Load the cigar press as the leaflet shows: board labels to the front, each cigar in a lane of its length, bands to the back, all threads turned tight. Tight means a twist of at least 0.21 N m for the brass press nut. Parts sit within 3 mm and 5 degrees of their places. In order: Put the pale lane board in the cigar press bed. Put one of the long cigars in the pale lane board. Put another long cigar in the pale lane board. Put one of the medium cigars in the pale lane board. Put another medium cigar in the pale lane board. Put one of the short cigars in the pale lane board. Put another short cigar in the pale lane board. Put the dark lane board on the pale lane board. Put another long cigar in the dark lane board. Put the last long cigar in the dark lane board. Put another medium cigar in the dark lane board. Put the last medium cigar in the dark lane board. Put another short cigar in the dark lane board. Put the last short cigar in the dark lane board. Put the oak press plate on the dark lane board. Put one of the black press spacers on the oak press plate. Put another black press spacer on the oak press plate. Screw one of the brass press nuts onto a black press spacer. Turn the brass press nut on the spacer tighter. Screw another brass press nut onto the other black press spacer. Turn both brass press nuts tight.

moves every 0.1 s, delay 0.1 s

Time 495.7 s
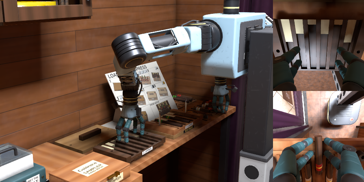C514 R609650723506600495441500420025t519479631i519521631m481522632r481479631e660542729 L492640606500600500559500580086t519551631i519449631m481449631r481552631e494545541

R500504498505500506500
R500503498504500505500
R500501499
hold
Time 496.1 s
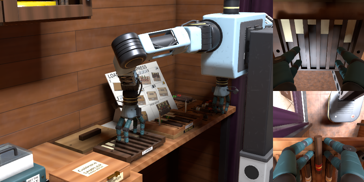C514 R608651722500600500441500420026t519479631i519521631m481521631r481479631e661541728 L492640606500600500559500580086t519551631i519449631m481449631r481552631e494545541

hold
hold
Rt500505500i500496500m500496500r500506500
hold
Rt500505500i500496500m500496500
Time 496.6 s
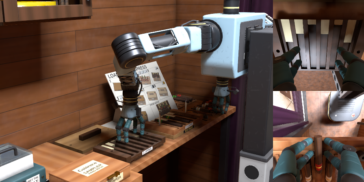C514 R608651723500600500441500420022t519481631i519519631m481520631r481481631e661541728 L492640606500600500559500580086t519551631i519449631m481449631r481552631e494545541

Rt500501499i500499500m500498500r500501499
Rt500504499i500495499m500495499r500506498
Rt500506498i500492498m500492498r500509497
R500493499i500492497
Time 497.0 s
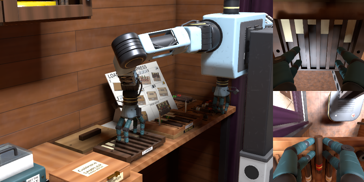C514 R608651723500600500441500420016t519484631i519517631m481517631r481485631e661541728 L492640606500600500559500580086t519551631i519449631m481449631r481552631e494545541

R499482498
R489472497
R472467496
R456467494t500504499
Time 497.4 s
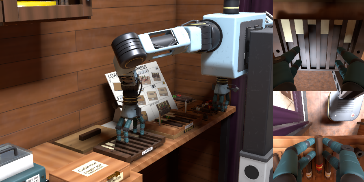C514 R607646722500600501441500420015t519485631i519516631m481517631r481485631e662538728 L492640606500600500559500580086t519551631i519449631m481449631r481552631e494545541

R444468491
R439470487
R439470481
R441469475e459534516
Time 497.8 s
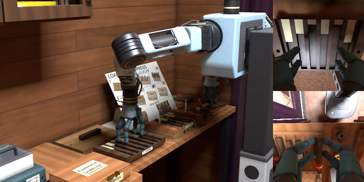C514 R589635719500600500440500420015t519485631i519516630m481517631r481485631e655547732 L492640606500600500559500580086t519551631i519449631m481449631r481552631e494545541

R444468469
R448471462500500500500
R453476454
R460484447
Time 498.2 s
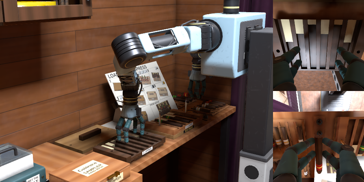C514 R570625709500600500440501420015t519485631i519516630m481517631r481485631e638558736 L492640606500600500559500580086t519551631i519449631m481449631r481552631e494545541

R467491440
R475498435499500501500
R482502432497500501500
R483507433494500502500
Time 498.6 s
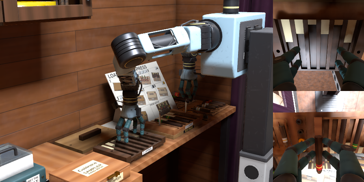C514 R560623689500600500440500420015t519485631i519516630m481517631r481485631e619570733 L492640606500600500559500580086t519551631i519449631m481449631r481552631e494545541

R478512437491501503500
R470516442489501504500
R464519445487501505500
R463521448487500505500
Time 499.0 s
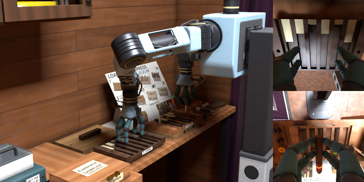C514 R552627668498600491440492421015t519485631i519516630m481517631r481485631e606580725 L492640606500600500559500580086t519551631i519449631m481449631r481552631e494545541

R464523451487500506500
R470525460489500505500
R479527473492500504500
R489523485e495507490
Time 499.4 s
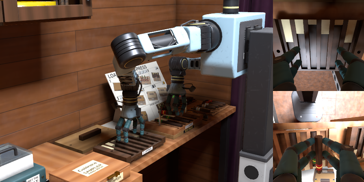C514 R540634652494597478440479423015t519485631i519516630m481516631r481485631e598586716 L492640605500600500559500580086t519551631i519449631m481449631r481552631e494545541

R496515495
hold
R501502501
hold
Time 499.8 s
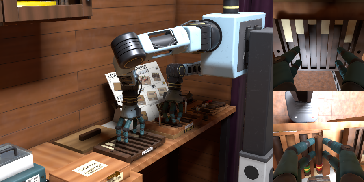C514 R538639649493597476441476423015t519485631i519516630m481516631r481485631e598587715 L492640606500600500559500580086t519551631i519449631m481449631r481552631e494545541

hold
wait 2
R502500502
Rm500493497r500506498
hold
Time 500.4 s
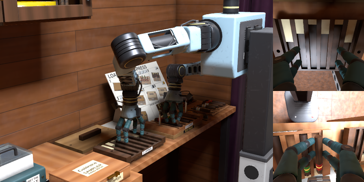C514 R538639649492597475441476423015t519485631i519516630m481516631r481485631e598587715 L492640605500600500559500580086t519551631i519449631m481449631r481552631e494545541

hold
hold
R502503501500501500500
R502507501
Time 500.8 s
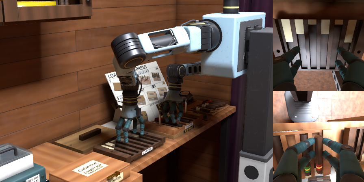C514 R538640650492597475441476423015t519485631i519516630m481516630r481485631e599587715 L492640605500600500559500580086t519551631i519449631m481449631r481552631e494545541

R502509501
R502509500
R502506500
hold
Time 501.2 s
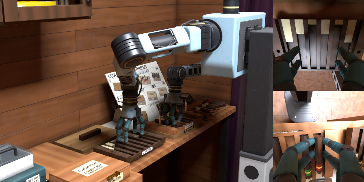C514 R538643650492597475440476424015t519485631i519516630m481516630r481485631e599588715 L492640606500600500559500580086t519551631i519449631m481449631r481552631e494545541

hold
hold
Rt500503498i500495498m500495498r500505498
Rt500501500i500498500m500498500r500502500
Rt500499500i500501500m500501500r500499500
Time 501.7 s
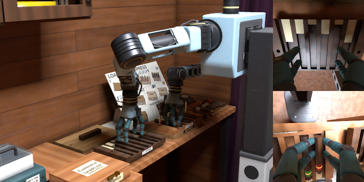C514 R538643650492597475440476424016t519484631i519516630m481517630r481485631e599588715 L492640606500600500559500580086t519551631i519449631m481449631r481552631e494545541

Rt500497500i500503500m500503500r500497500
Rt500497500i500503500m500503500r500497500
hold
Rt500498500i500501500m500501500r500497500
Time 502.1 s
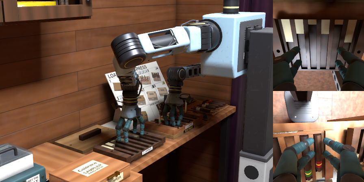C514 R538643650492597475440476424022t519481631i519519631m481519631r481482631e599588715 L492640606500600500559500580086t519551631i519449631m481449631r481552631e494545541

hold
Rm500499500r500497500
R501499500
R501497500
R501491500r500498500
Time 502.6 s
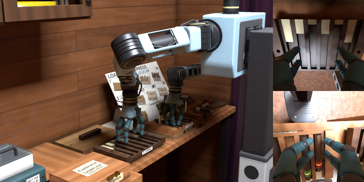C514 R538643650492597475440476424023t519480631i519519631m481519631r481480631e599588715 L492640605500600500559500580086t519551631i519449631m481449631r481552631e494545541

R503485502
R510487512501500500500m500501500
R520493524503500499500i500501500r500501500
R532498539503500499500r500501500
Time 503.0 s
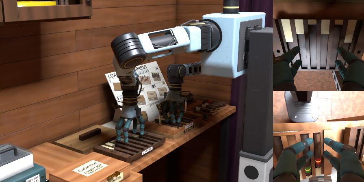C514 R540639652492597476440476424023t519480631i519519631m481519631r481479631e601586718 L492640605500600500559500580086t519551631i519449631m481449631r481552631e494545541

R541500551504500499500m500501500
R546500558503500499500
R549500561504500498500t500499500
R549500562504500498500
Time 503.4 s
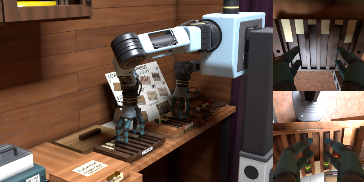C514 R552639668493598480440479423024t519480631i519520631m481520631r481480631e619579728 L492640606500600500559500580086t519551631i519449631m481449631r481552631e494545541

R549500562504500498500
R549500562504499498500
R549500563504499498500
R548500563504499498500
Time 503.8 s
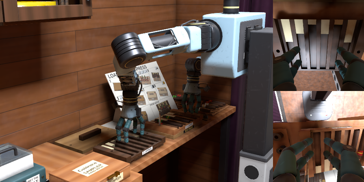C514 R567639689494599484440484422025t519479631i519520631m481520631r481480631e639565733 L492640606500600500559500580086t519551631i519449631m481449631r481552631e494545541

R547501564505500498500
R546502564505500498500
R545502564506500498500
R544502565506500498500
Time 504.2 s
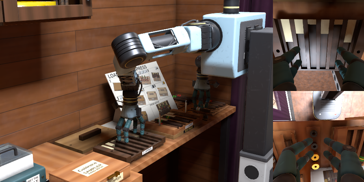C514 R582639711496599489440488421025t519479631i519520631m481520631r481480631e653550732 L492640606500600500559500580086t519551631i519449631m481449631r481552631e494545541

R544502564506500498500
R544503565506500498500
R544503564505499498500
R542503561505499498500
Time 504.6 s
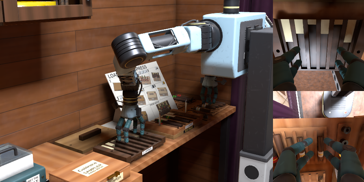C514 R596640733498600495440494420025t519479631i519520631m481520631r481480631e660540729 L492640606500600500559500580086t519551631i519449631m481449631r481552631e494545541

R539505556505500498500
R531510544
R523513531503500499500
R513511517
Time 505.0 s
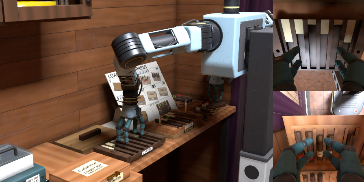C514 R608643751499600499440499420025t519479631i519520631m481520631r481480631e661538728 L492640606500600500559500580086t519551631i519449631m481449631r481552631e494545541

hold
hold
hold
hold
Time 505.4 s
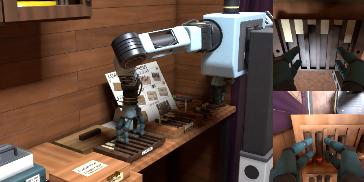C514 R610645754500600500440500420025t519479631i519520631m481520631r481480631e661538728 L492640606500600500559500580086t519551631i519449631m481449631r481552631e494545541

hold
hold
R499500498
hold
hold
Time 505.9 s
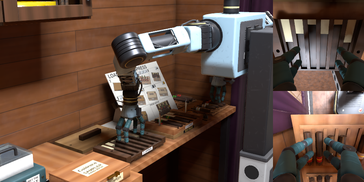C514 R610645754500600500440500420025t519479631i519520631m481520631r481480631e661538728 L492640606500600500559500580086t519551631i519449631m481449631r481552631e494545541

hold
hold
R500504499497500497500t500505500i500496500m500496500r500504500
R500509498495500494500
R500513499495500494500t500502500i500499500m500499500r500501500
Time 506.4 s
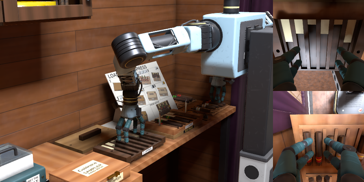C514 R610646753501600499440500420021t519482631i519519631m481519631r481481631e660540729 L492640606500600500559500580086t519551631i519449631m481449631r481552631e494545541

R501513498t500502499i500496499m500496499r500504499
R507509494t500500501i500501500m500501500r500500501
R515504488t500503499i500497499m500497499r500504499
R524501481
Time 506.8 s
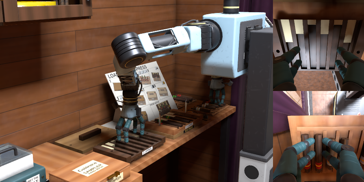C514 R611650753506600495440499420017t519484631i519517630m481517630r481484631e659543730 L492640606500600500559500580086t519551631i519449631m481449631r481552631e494545541

R530500477i500497500m500497500
R532500475t500501500i500498500m500497500
R529499477e512484491
R520500484
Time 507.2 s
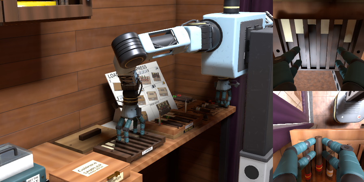C514 R620650746506600496440500420013t519486630i519514630m481516631r481485630e662536727 L492640606500600500559500580086t519551631i519449631m481449631r481552631e494545541

hold
R504500496
Rt500498501i500502501m500501501r500499501
hold
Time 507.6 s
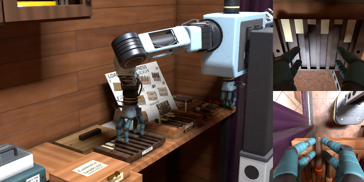C514 R624650743506600495440500420012t519486630i519514630m481515631r481485630e664535726 L492640606500600500559500580086t519551631i519449631m481449631r481552631e493545541

hold
hold
Rt500494500i500506500m500505500r500494500
Rr500493500
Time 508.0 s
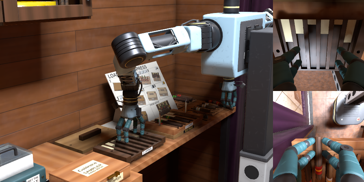C514 R624650743506600495440500420018t519483631i519517631m481517632r481483631e664535726 L492640606500600500559500580086t519551631i519449631m481449631r481552631e493545541

Rt500496500r500496500
Ri500502500
R500501499502500501500
R500503500504500505500
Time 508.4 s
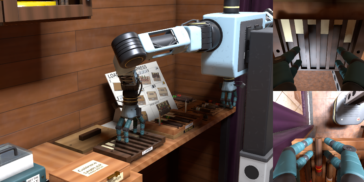C514 R624650743506600495440500420026t519479631i519521631m481521632r481478631e664535726 L492640606500600500559500580086t519551631i519449631m481449631r481552631e493545541

R500503499505500506500
R501502499504500505500
hold
hold
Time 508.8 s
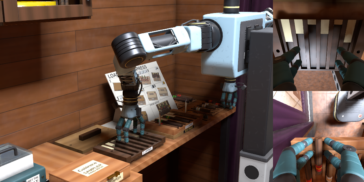C514 R624651743500600500440500420026t519479631i519521631m481521632r481478631e664534725 L492640606500600500559500580086t519551631i519449631m481449631r481552631e494545541

hold
Rt500505500i500495500m500494500r500506500
hold
Rt500505500r500506500
Rt500502499i500497499m500496498r500504498
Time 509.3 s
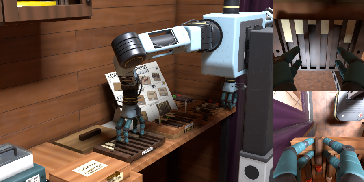C514 R624651743500600500440500420018t519483631i519517631m481517632r481483631e664534725 L492640606500600500559500580086t519551631i519449631m481449631r481552631e494545541

Rt500505498i500492498m500491497r500508497
Rt500505498i500492497r500508497
R500498499
R499487498
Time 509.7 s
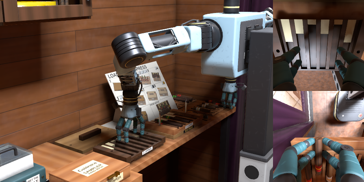C514 R624651743500600500440500420015t519484631i519516631m481515631r481484631e664534725 L492640606500600500559500580086t519551631i519449631m481449631r481552631e493545541

R495476495
R483468484
R469467471
R457469461
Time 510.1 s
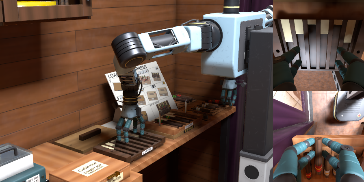C514 R621644740500600500440500420015t519484631i519516630m481515631r481484631e666529723 L492640606500600500559500580086t519551631i519449631m481449631r481552631e493545541

R450473458
R443477463
R438480471
R435480476
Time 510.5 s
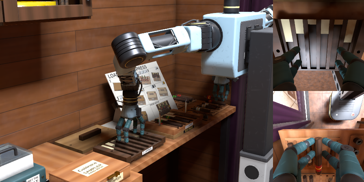C514 R604635728500600500440501420015t519484631i519516630m481515631r481484631e663534726 L492640606500600500559500580086t519551631i519449631m481449631r481552631e493545541

R435480476
R436479471
R439478465
R444479458
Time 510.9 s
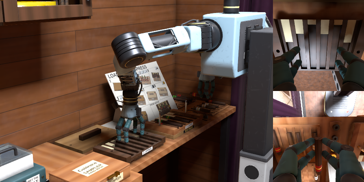C514 R583629719500600500440500420015t519484631i519516630m481515631r481484631e651549733 L492640606500600500559500580086t519551631i519449631m481449631r481552631e494545541

R448481452
R455486445e440540506
R462491440500500500500
R475500435501500498500
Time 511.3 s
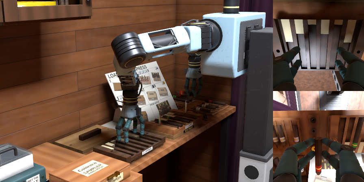C514 R566623703500600500440500420015t519484631i519516630m481515631r481484631e632563735 L492640606500600500559500580086t519551631i519449631m481449631r481552631e494545541

R488510436503500496500
R499526449506499491500
R506538468509499487500
R507541486509499485500
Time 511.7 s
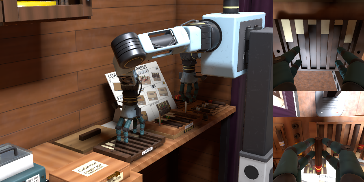C514 R562628684507600505441508420015t519484631i519516630m481515631r481484631e615575730 L492640606500600500559500580086t519551631i519449631m481449631r481552631e494545541

R506537497509499487500
R504524501506499491500
hold
R502503500501500499500
